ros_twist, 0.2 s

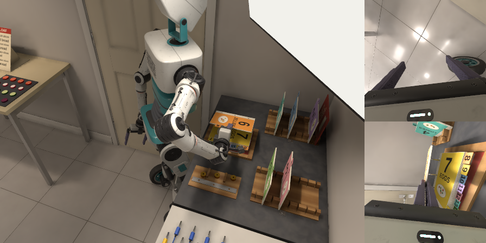R 229 -289 958, 62 75 -24, -15 -18 -97, 4. L -181 326 393, -34 0 -94, 94 3 -34, 128. Base. Camera -299 -1128 1860, 24 71 -67, 94 -33 -2

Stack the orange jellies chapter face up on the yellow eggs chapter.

right_twist: {linear: {x: -0.003, y: 0.005, z: -0.008}, angular: {x: 0.00, y: 0.00, z: 0.00}}
right_gripper: {position: 0.000}
left_twist: {linear: {x: 0.000, y: 0.000, z: 0.000}, angular: {x: 0.00, y: 0.00, z: 0.00}}
left_gripper: {position: 0.128}
cmd_vel: {linear: {x: 0.000, y: 0.000}, angular: {z: 0.00}}
